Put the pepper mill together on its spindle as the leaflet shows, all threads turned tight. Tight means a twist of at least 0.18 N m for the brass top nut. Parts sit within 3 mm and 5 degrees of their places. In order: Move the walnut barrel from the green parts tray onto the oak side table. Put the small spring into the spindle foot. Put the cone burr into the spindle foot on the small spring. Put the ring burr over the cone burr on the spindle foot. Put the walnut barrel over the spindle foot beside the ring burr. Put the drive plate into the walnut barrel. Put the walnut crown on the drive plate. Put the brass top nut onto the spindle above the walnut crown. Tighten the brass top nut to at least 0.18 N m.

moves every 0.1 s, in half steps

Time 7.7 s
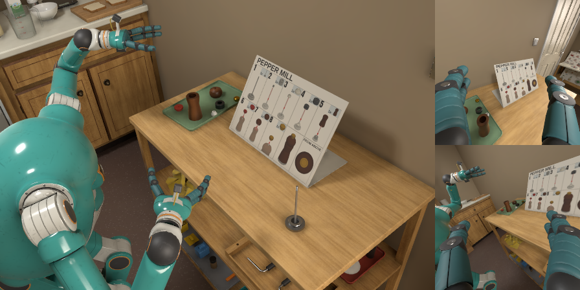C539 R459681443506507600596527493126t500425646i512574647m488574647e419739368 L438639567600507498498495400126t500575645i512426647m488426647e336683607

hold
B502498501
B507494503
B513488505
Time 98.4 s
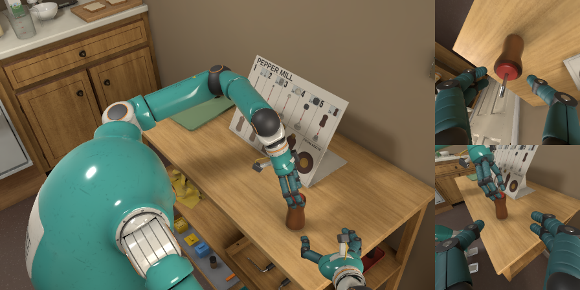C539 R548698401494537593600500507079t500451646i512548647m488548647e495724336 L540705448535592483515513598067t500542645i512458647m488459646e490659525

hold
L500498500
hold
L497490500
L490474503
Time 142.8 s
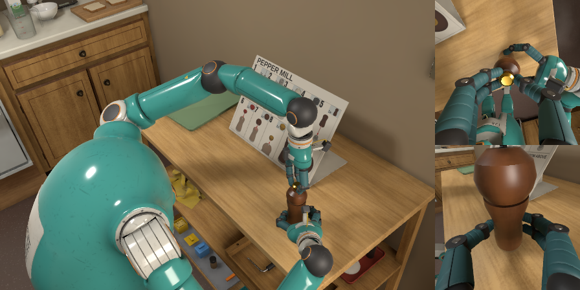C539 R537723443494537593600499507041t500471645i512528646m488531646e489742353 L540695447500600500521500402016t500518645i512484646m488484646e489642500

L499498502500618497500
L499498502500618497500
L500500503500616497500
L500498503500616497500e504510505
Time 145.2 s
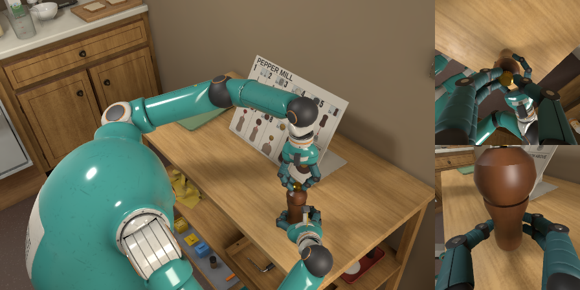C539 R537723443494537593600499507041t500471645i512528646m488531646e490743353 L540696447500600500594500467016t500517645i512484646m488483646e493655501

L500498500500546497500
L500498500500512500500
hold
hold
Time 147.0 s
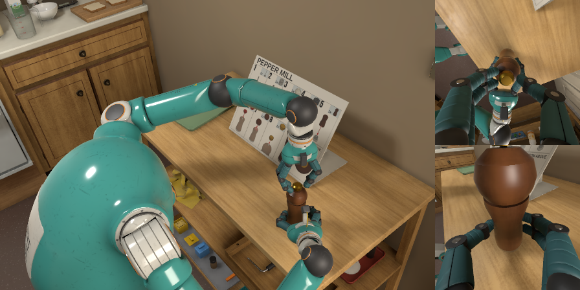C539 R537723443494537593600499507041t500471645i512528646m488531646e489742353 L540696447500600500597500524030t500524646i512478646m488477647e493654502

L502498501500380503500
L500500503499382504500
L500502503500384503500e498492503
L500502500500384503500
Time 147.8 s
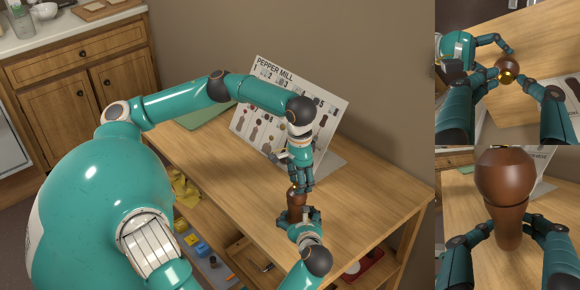C539 R537723443494537593600499507041t500471645i512528646m488531646e489742353 L540695448500600500457500590030t500524646i512478646m488477647e492650502

L498502499500382503500
L500500500500382503500
L501500498499382502500e497490500
L501502498499384502500
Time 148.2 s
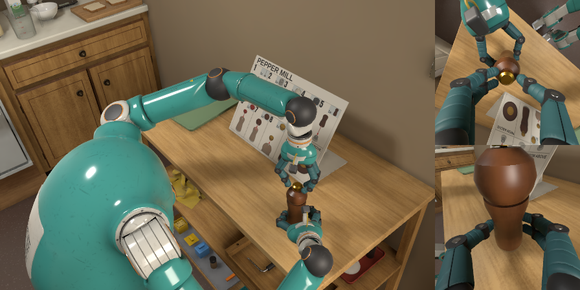C539 R537723443494537593600499507041t500471645i512528646m488531646e489742353 L539695447500600500403500524030t500524646i512478646m488477647e491648502

L501502498500382503500e495486496
L503500500500382503500
L501500498500382503500
L503502500500382503500e494488498
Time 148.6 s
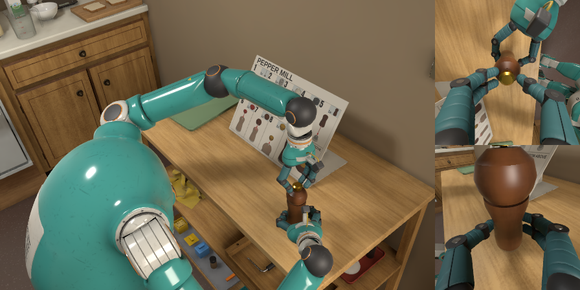C539 R537723443494537593600499507041t500471645i512528646m488531646e489742353 L539695447500600500420500441030t500524646i512478646m488477647e490646502

L504502498500382503500
L503500500500382503500e494484495
L503502500500382503500
L503500500500382503500
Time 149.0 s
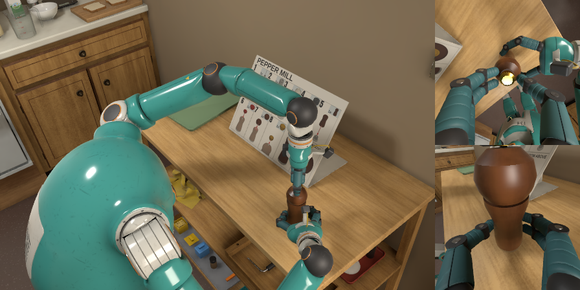C539 R537723443494537593600499507041t500471645i512528646m488531646e489742353 L540695447500600500484500401030t500524646i512478646m488477647e489642500

L503502500500410500500e494486498
L502502501500454500500
hold
hold
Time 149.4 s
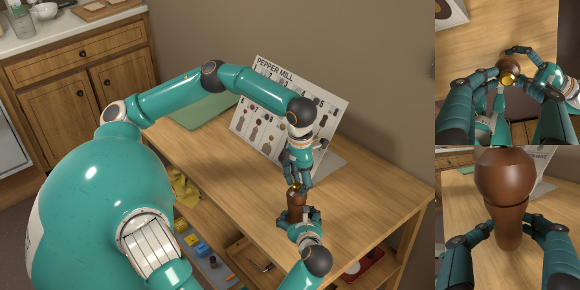C539 R537723443494537593600499507041t500471645i512528646m488531646e489742353 L540695447500600500536500407030t500524646i512478646m488477647e488641500

hold
Lt500494500i500505500m500505500
hold
Lm500505500
Lt500499500i500505500m500505500
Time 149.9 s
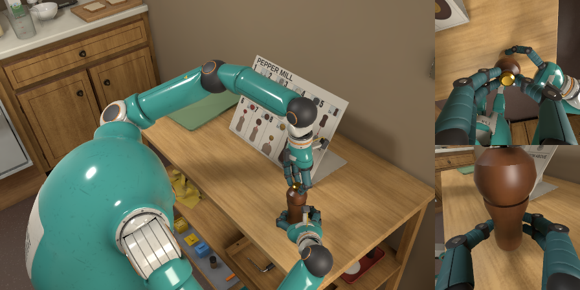C539 R537723443494537593600499507041t500471645i512528646m488531646e489742353 L540695447500600500536500407021t500520646i512482646m488481647e488641500

Li500505500m500505500
Lt500495498i500502499m500502499
Lt500489496i500505498m500505498
Lt500483493i500508496m500509496
L501500498500526500500i500509496
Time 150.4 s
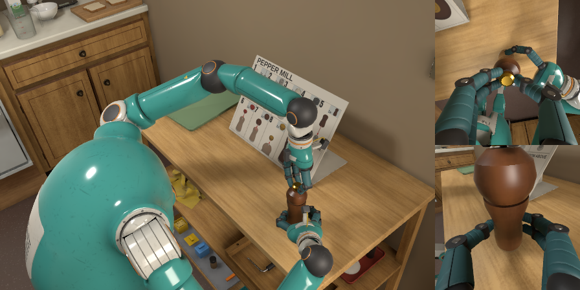C539 R537723443494537593600499507041t500471645i512528646m488531646e489742353 L540695447500600500535500407017t500518645i512484646m488484646e488641500

L500500500501574498500t500484494i500510496m500510496
L499498502500606497500t500485494e506510505
L499498502500618497500i500509497
L499498502500618497500e505512506
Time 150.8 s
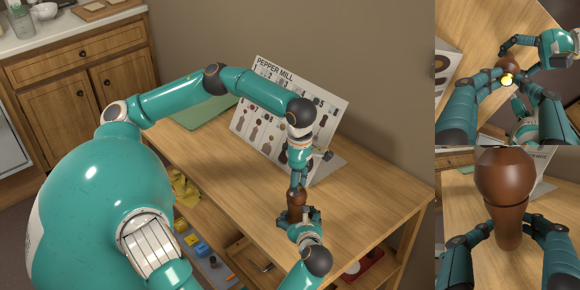C539 R537723443494537593600499507041t500471645i512528646m488531646e489742353 L540696447500600500458500409016t500517645i512484646m488484646e490643501

L500498503500618497500
L500498503498618499500e505510504
L500498503500618497500
L500498503500616497500
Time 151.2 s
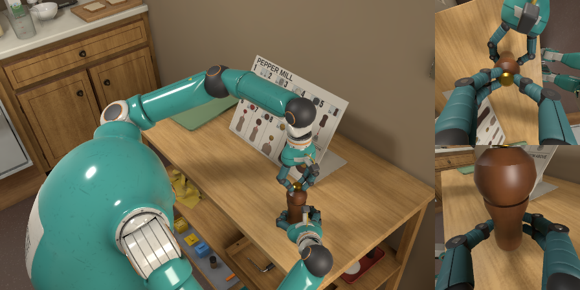C539 R537723443494537593600499507041t500471645i512528646m488531646e489742353 L539696447500600500403500475016t500517645i512484646m488484646e491646502

L502498504500618497500e503508502
L503498502500618497500
L503498502500618497500
L503498502500616497500
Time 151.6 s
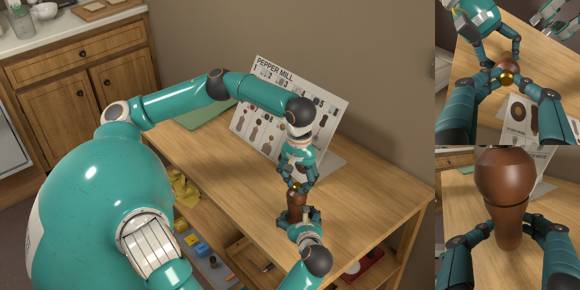C539 R537723443494537593600499507041t500471645i512528646m488531646e489742353 L539696447500600500419500559016t500517645i512484646m488484646e492649503

L503498502500618497500e502502497
L504498501500618497500
L504498501500618497500
L504498501500618497500
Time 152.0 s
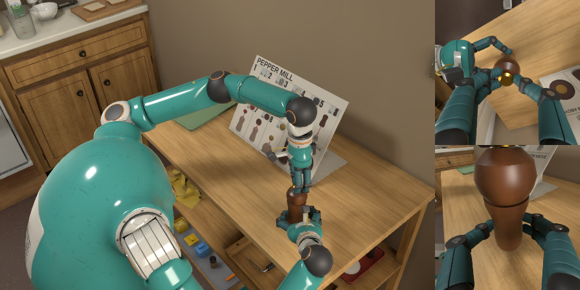C539 R537723443494537593600499507041t500471645i512528646m488531646e489742353 L540696448499600500493500600016t500517645i512484646m488483646e492651502

L503498500500618497500e501506498
L503498500500618497500t500487495i500511496m500512496
L503498500500620497500
L503498500500620497500e500500497
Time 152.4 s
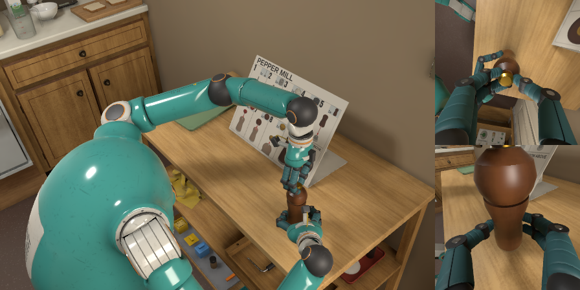C539 R537723443494537593600499507041t500471645i512528646m488531646e489742353 L540696448499600500573500568016t500517645i512484646m488483646e493653502

L501498498500618497500
L501498498500616497500
L501498498500618497500
L501498498500620497500e500504500
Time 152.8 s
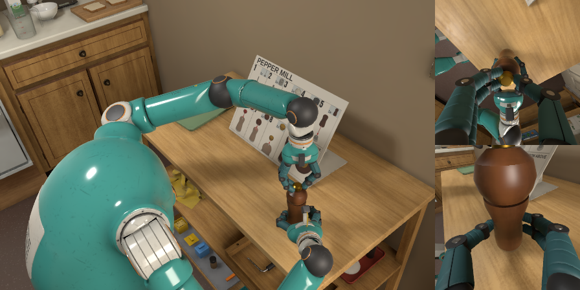C539 R537723443494537593600499507041t500471645i512528646m488531646e490743353 L540696447500600500599500487016t500517645i512484646m488483646e493655501

L501498498500618497500
L501498498500590497500
L500498500498544499500
hold
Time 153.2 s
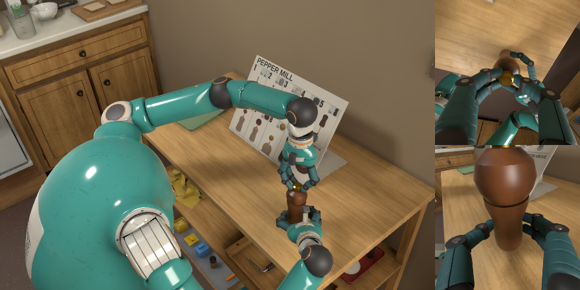C539 R537723443494537593600499507041t500471645i512528646m488531646e489742353 L540696447500600500579500439016t500517645i512485646m488484646e493656501

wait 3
L502496501
L502494501
hold
hold
Lt500493498i500505499m500506498
Lt500501500i500500501m500501500
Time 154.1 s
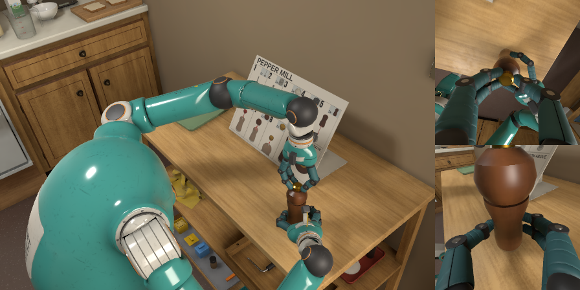C539 R537723443494537593600499507041t500471645i512528646m488531646e489742353 L540696447500600499579500439017t500518646i512484646m488483647e493656502

Lt500501500i500498500m500499500
Lt500502499i500497499m500497499
Lt500503499i500496499m500496499
L500502500t500504500i500495500m500495500
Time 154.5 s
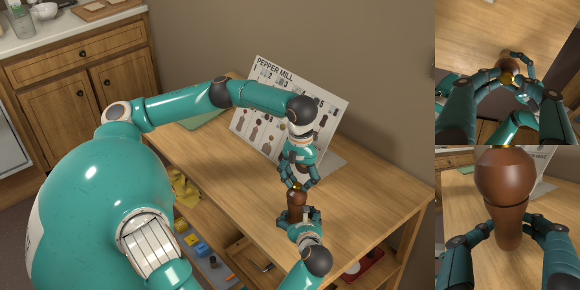C539 R537723443494537593600499507041t500471645i512528646m488531646e489742353 L540695447500600499579500439024t500521645i512481646m488480646e493655502

Lt500504500
hold
L502502501502474501500t500501500i500498500m500499500
L502502501502430501500e498488499
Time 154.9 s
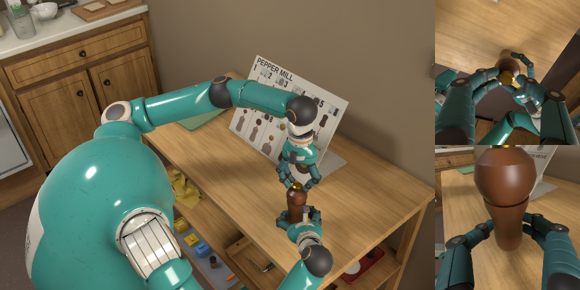C539 R537723443494537593600499507041t500471645i512528646m488531646e489742353 L540695447500600500587500451030t500524645i512478646m488477647e493655502

L503502500500398503500
L502500501500386503500
L502500501500384503500
L502500501500384503500e496488502
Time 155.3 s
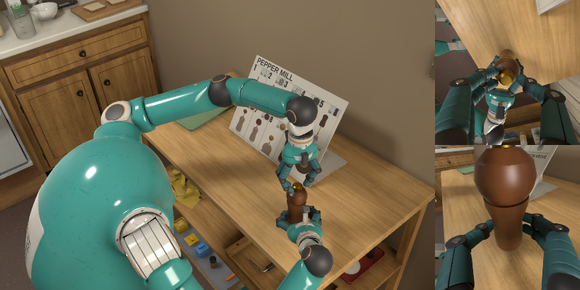C539 R537723443494537593600499507041t500471645i512528646m488531646e489742353 L540695447500600500594500533030t500524645i512477646m488477647e493654502

L502500501500386503500
L500500503500386503500
L500500500500384503500
L500502500500384503500e498494503
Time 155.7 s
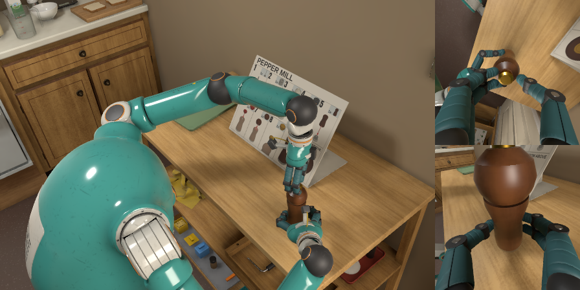C539 R537723443494537593600499507041t500471645i512528646m488531646e490743353 L540695448500600500537500593030t500524645i512477646m488477647e492652502

L500502500500386503500
L500500500499384502500e496486505
L498502499499384502500
L500500500500384503500
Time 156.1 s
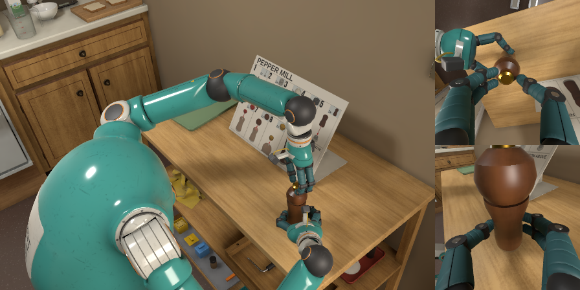C539 R537723443494537593600499507041t500471645i512528646m488531646e489742353 L539695448500600500453500588030t500524645i512477646m488477647e492650503

L500502500499408504500
L500502500499458502500
L502500501500490500500
hold
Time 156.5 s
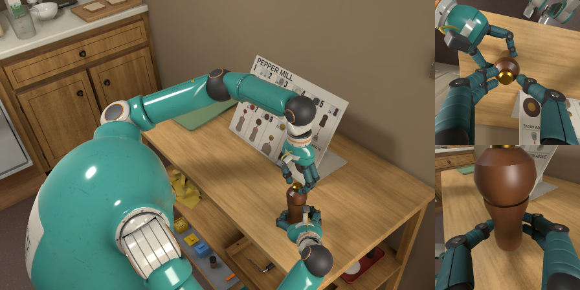C539 R537723443494537593600499507041t500471645i512528646m488531646e489742353 L539695448500600500429500570030t500524645i512477646m488477647e492650503

L503500500500500500500
L501502498t500495500i500504500m500505500
L500502497
Lt500495500i500504500m500505500
Lt500495500i500504500m500505500
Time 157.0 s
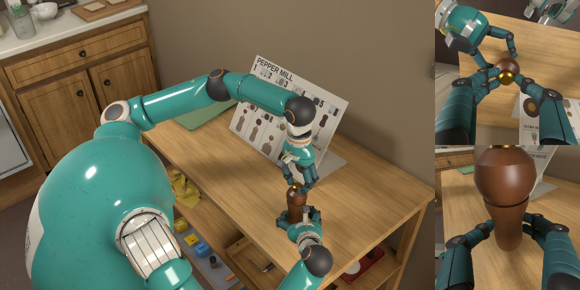C539 R537723443494537593600499507041t500471645i512528646m488531646e489742353 L539695447500600500429500570022t500520645i512480646m488481647e492650503

L500500500500524500500t500495500i500504500m500501500
L500500500501568498500t500501500i500504501e500502500
L502502501500600497500t500494498i500504499m500506498
L502502501500610497500t500481492i500513495m500517494e503504500
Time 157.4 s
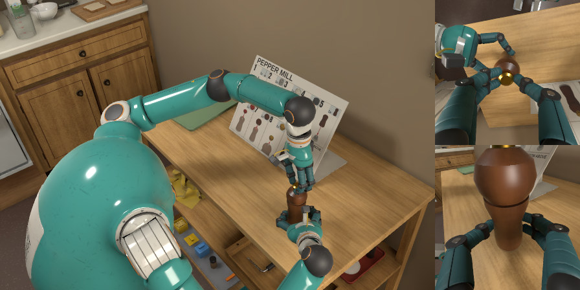C539 R537723443494537593600499507041t500471645i512528646m488531646e489742353 L539695447500600500465500594019t500518646i512483647m488481647e492651503

L503502502501610498500t500469483i500521489m500525489
L503500500501610498500t500467480i500524488m500528487
L503498500500610497500t500467480m500529486
L503498500500612497500e500500500
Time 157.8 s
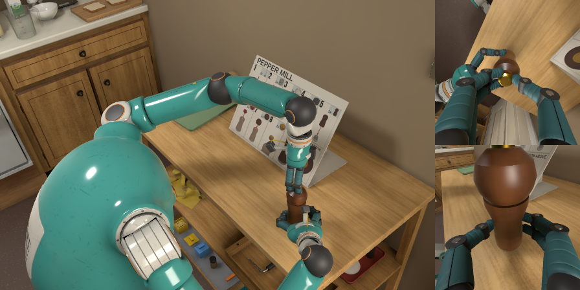C539 R537723443494537593600499507041t500471645i512528646m488531646e490742353 L539696448500600500545500589014t500515645i512486645m488482646e493653503

L501498498500610497500t500468481
L501498498500610497500i500522490
L501498498501612498500
L501498498501610498500e500500493
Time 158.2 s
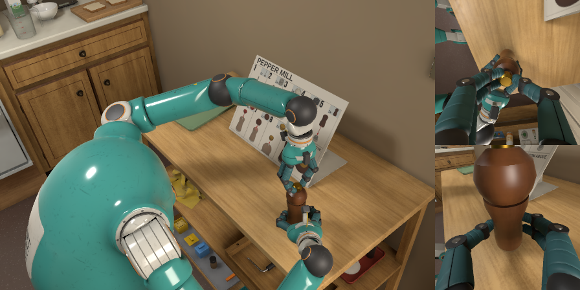C539 R537723443494537593600499507041t500471645i512528646m488531646e489742353 L540696448500600499593500538014t500515645i512486645m488483646e493654502

L500498497500606497500
L500498500500594497500
L500498500500586497500
L500498497500582497500
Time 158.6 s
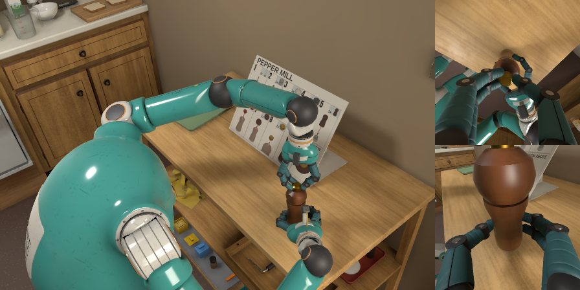C539 R537723443494537593600499507041t500471645i512527646m488531646e489742353 L540696447500600500591500458014t500515645i512487645m488483646e493655502

L498498499500564497500e501494498
L500498500501530498500
hold
L500498500500500500500
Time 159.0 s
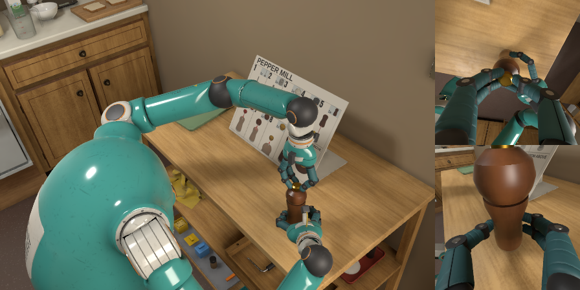C539 R537723443494537593600499507041t500471645i512527646m488531646e489742353 L540696447500600500575500434014t500515645i512487645m488483646e493655501

hold
Lt500483492i500511496m500515495
Lt500501500i500501500m500501500
Lt500501500i500499500m500499500
Lt500501500i500497500m500497500
Lt500501499i500496500m500496500
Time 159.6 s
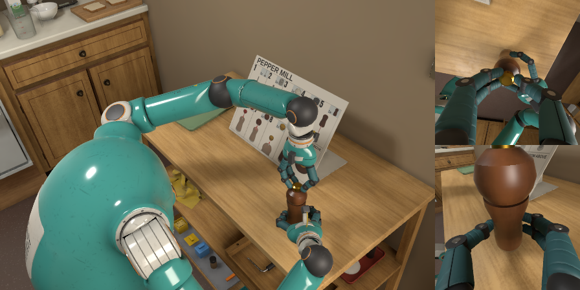C539 R537723443494537593600499507041t500471645i512528646m488531646e489742353 L540695447500600500575500434019t500519646i512485646m488481647e493655501

Lt500504499i500494500m500495500
Lt500504499i500493500m500497500
L502500501t500504500i500495501
hold
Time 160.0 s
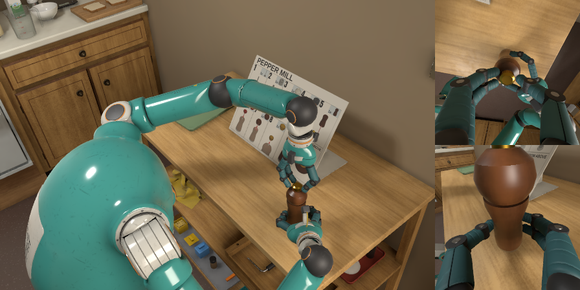C539 R537723443494537593600499507041t500471645i512528646m488531646e489742353 L540695447500600500575500434028t500523645i512479646m488477647e493655501

Lt500501501
L502502501500478500500
L502502501499436502500
L502502501500406503500
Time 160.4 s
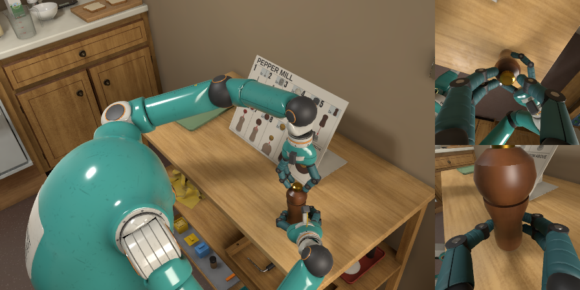C539 R537723443494537593600499507041t500471645i512528646m488531646e489742353 L540695447500600500587500451030t500525646i512477647m488477647e493655502

L502500501500396503500
L500500500500394503500e496492505
L500500500500394503500
L500500500500396503500
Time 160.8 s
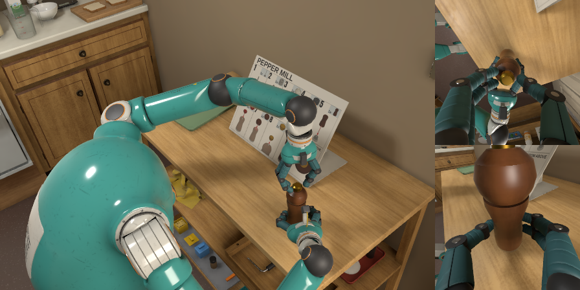C539 R537723443494537593600499507041t500471645i512528646m488531646e489742353 L540695447500600500598500518030t500524646i512477647m488477647e493653502

L500502500500394503500e496496505
L500502503500394503500
R500514500 L502500501500394503500
L500500500500394503500e497490500
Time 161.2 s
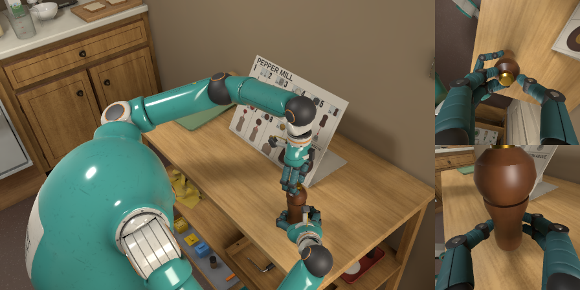C539 R537723443494537593600499507041t500471645i512528646m488531646e489742353 L539695448500600500549500587030t500524646i512477647m488477647e493653502

L500502497500394503500
L500502500499418502500
L500502500499460502500
hold
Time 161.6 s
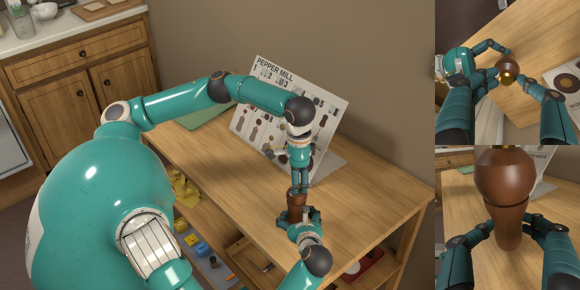C539 R537723443494537593600499507041t500471645i512528646m488531646e489742353 L539695448500600500494500600030t500524646i512477647m488477647e492652503

hold
L503500500500500500500
hold
Lt500494500i500505500m500505500
hold
Lt500494500i500505500m500505500
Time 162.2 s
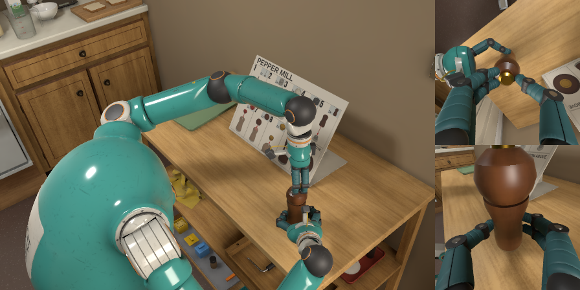C539 R537723443494537593600499507041t500471645i512528646m488531646e489742353 L539695447500600500494500600026t500522646i512479647m488479647e492652503

Lt500494500i500505500m500505500
Lt500499500i500505500m500500499
Li500505500
Lt500492497i500505498m500506498
Lt500479490i500513494m500517494
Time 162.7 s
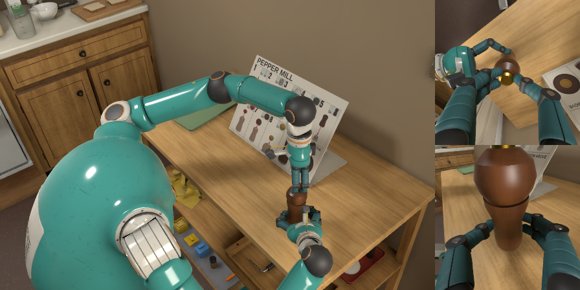C539 R537723443494537593600499507041t500471645i512528646m488531646e489742353 L539695447500600500494500600019t500518646i512484647m488481646e492652503

Lt500476489i500515493m500518494
Lt500476488i500517493m500519493
Lt500475488i500517493m500520493
hold
Rt500534487i500473490 L500500500500508500500
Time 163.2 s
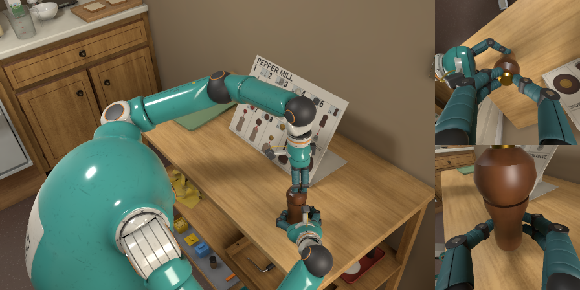C539 R537723443494537593600499507041t500471645i512528646m488531646e489742353 L539695447500600500494500600015t500516645i512485646m488483646e492652503

L500500500500524500500i500518492
L503500500500536500500e498498499
L503500500500540500500
L500500500501540498500
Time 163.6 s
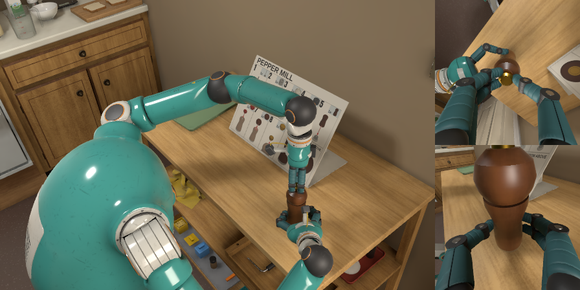C539 R537723443494537593600499507041t500471645i512527646m488531646e489742353 L539695448500600500517500599015t500516645i512485646m488483646e492652503

L500500500501540498500
L503500500500540500500
L503500500500538500500
L500500500501538498500
